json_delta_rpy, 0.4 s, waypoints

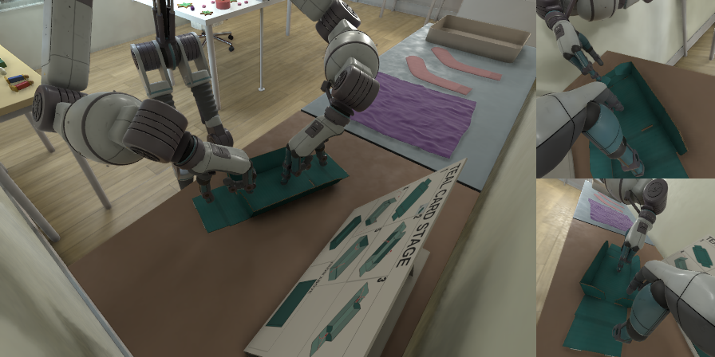R 702 -176 78, -6 2 -100, 29 96 0, 49, tips 21 10 153, 21 106 155, 8 54 93. L 705 52 30, 1 6 -100, 6 100 6, 78, tips 22 11 153, 22 -122 155, 9 -54 93. Base. Camera 1136 -378 596, -57 41 -71, 57 82 2

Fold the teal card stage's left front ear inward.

{"right": {"position": {"x": -27.5, "y": 37.5, "z": -35.6}, "rotation": {"roll": 0.1, "pitch": -0.7, "yaw": -1.5}, "thumb": {"thumb_x": 0.5, "thumb_y": -0.2, "thumb_z": 0.0}, "index": {"index_x": 0.3, "index_y": -0.1, "index_z": 0.0}, "middle": {"middle_x": 0.0, "middle_y": 0.0, "middle_z": 0.3}}, "left": {"position": {"x": -18.5, "y": 23.7, "z": 45.0}, "rotation": {"roll": -1.0, "pitch": 0.6, "yaw": 0.5}, "grip": 0.49, "thumb": {"thumb_x": -0.2, "thumb_y": -16.7, "thumb_z": -0.2}, "index": {"index_x": -0.4, "index_y": 9.7, "index_z": -0.1}, "middle": {"middle_x": 0.0, "middle_y": 0.0, "middle_z": -0.1}}, "base": {"forward": 0.1, "left": 0.0, "turn_left": 0.0}}
